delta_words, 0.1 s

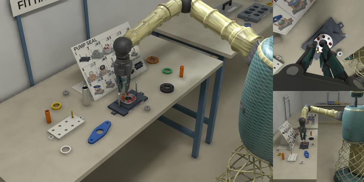R -64 1004 1432, 1 100 0, 98 -1 -18, 20. Base. Camera 1112, 0 58 81, 100 0 0

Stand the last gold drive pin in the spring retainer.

R left 21 up 30 near 9 tipaway 0 B500500500
